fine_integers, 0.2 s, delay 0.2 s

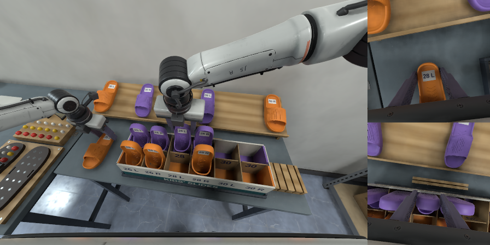R 449 3 159, 27 -5 -96, -15 -99 1, 60. L 507 361 21, 17 -3 -98, -18 -98 0, 60. Base. Head 0 50. Camera 147 0 551, 64 0 -77, 0 -100 0
44864,335,15859,30709,-2338,4260,6015,50668,36140,2091,30983,-2877,2719,6043,0,0,0,13,8727

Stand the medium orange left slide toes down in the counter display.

44865,336,15858,30709,-2338,4260,6616,48896,36403,7541,31118,-2640,2155,5978,-1,1,4,24,8731
